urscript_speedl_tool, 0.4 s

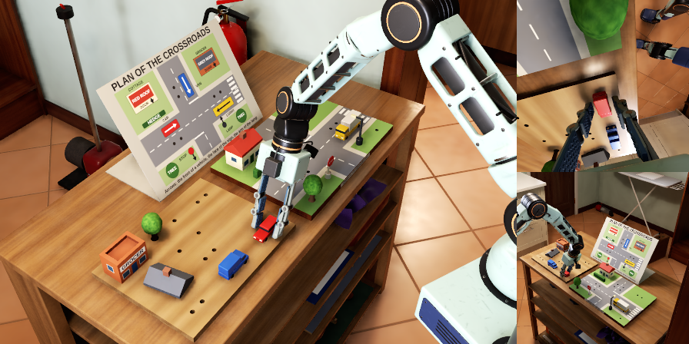R 6 944 903, -22 93 -31, 82 0 -58, 44. Camera 985, -1 66 75, 100 2 0

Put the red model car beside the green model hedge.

speedl(in_tool([0.000, 0.000, 0.001, 0.00, 0.00, 0.00]), a=5)
rq_move(252)
